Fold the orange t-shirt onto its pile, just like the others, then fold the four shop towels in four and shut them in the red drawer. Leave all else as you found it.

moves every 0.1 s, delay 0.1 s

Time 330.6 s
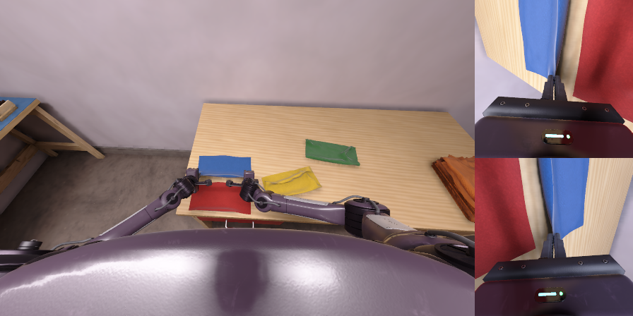C558 R514691337504577564505436577003e585609267 L449691340503577564496564423002e400609239 E500558

R500498498
R500496497 L500496497
R501493494 L501492494
R500489489 L500488490
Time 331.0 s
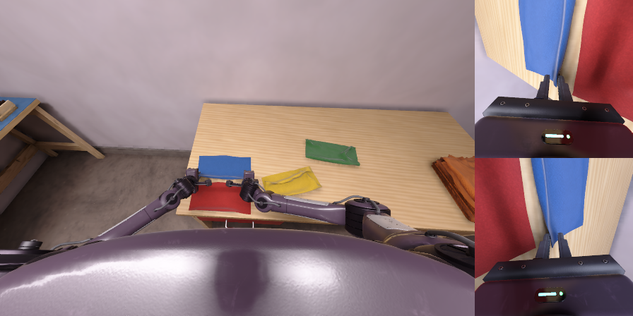C558 R514690336504577564505436577016e585609267 L449690340503577564496564423016e399609238 E500558

R500483485 L500483485
R501479482500501500524 L499479482499499499524
R504475481497503502500 L496475482497497498500
R507473481494506505500 L493473482494494496500
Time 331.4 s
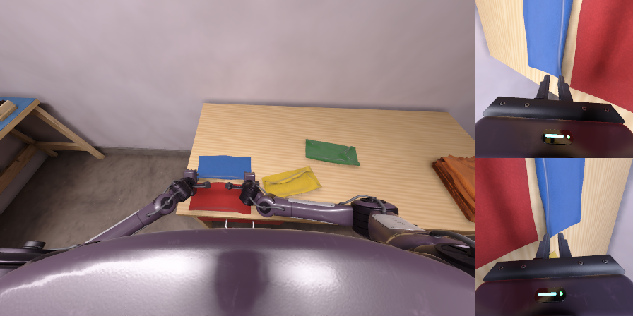C558 R514683330504577564505436577016e589607267 L448683334504577564496564423016e394605234 E500558

R511471480491510508500 L490471482490491493500
R512474482491510508500 L490473484490490493500
R509485490495506504500 L494484490494494497500
hold
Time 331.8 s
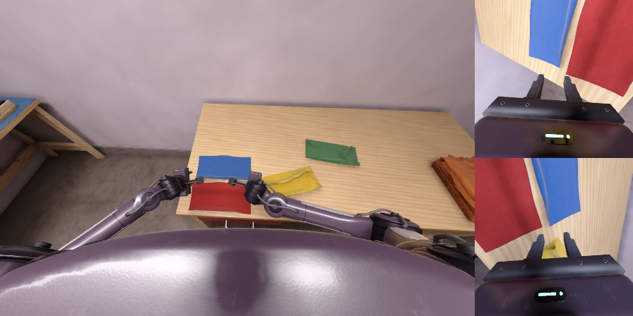C558 R518672322503584554521447582040e596608255 L444671327503584555511554416040e389600228 E500558

R500499501
hold
hold
L500499498
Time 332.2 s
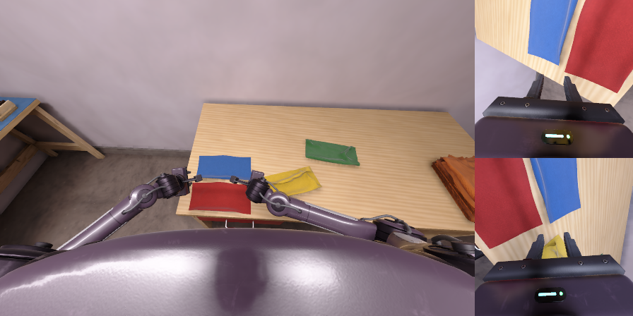C558 R519670322503585553523448582040e596608253 L444671326503585553512552416040e390600228 E500558

hold
hold
hold
hold
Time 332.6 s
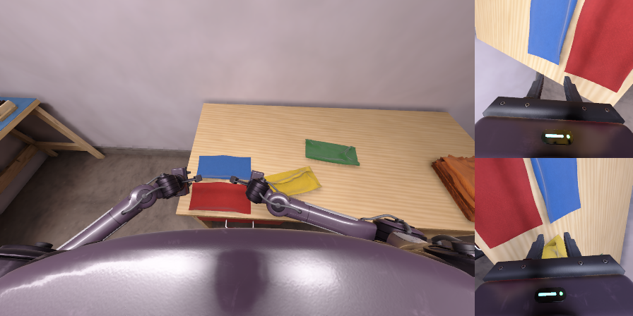C558 R518670322503585553523448582040e596608254 L444670326503585553512552416040e389600228 E500558

hold
R500500499
hold
hold
R503497501499502501520 L506500496497495496492e512510495
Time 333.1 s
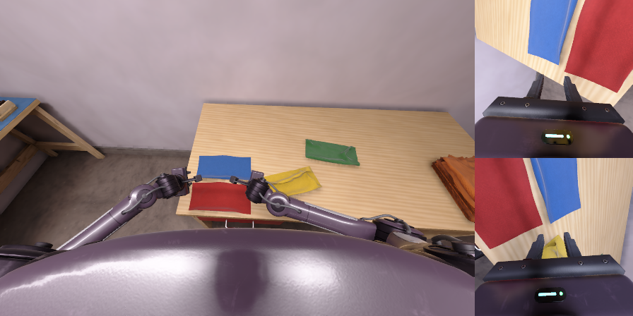C558 R518671322503585553523448582040e596608254 L444670326503585553512552416040e389600228 E500558

R506494502498505502500 L511501493493490491500e521518493
R507494501498506503500 L513502492492488490500e524521494
R507494501498506503500 L512501492492487490500
R507494502498506503500 L512501492492488490500
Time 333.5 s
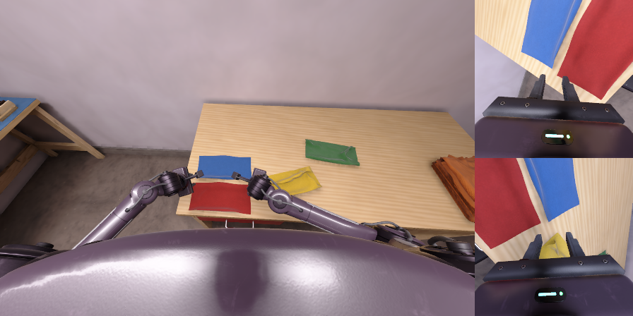C558 R520669323504586550530451582055e595610250 L448671324507589545531541414032e396606226 E500558

R507493503498506503500 L512501492492488490500
R506493503498506503500 L513501492492488490500
R506494502498506503500 L513501492492488490500
R506494502498506503500 L513501493492488490500
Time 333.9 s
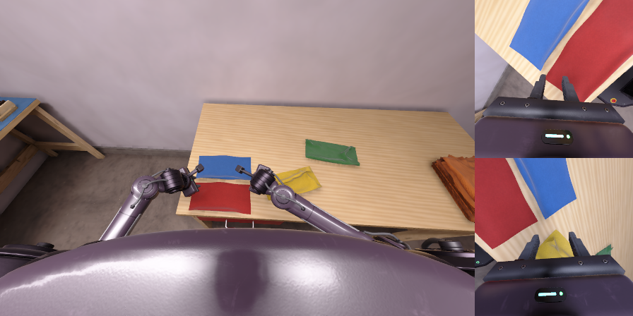C558 R523666325504588547540455580060e592613243 L453672321513592536552525418032e409614223 E500558

R507493502498505502500 L513501493492488490500
R507493502497505502500 L513501492492488490500
R507494502497506503500 L513501492492488490500
R506494502498506503500 L513501493492489490500
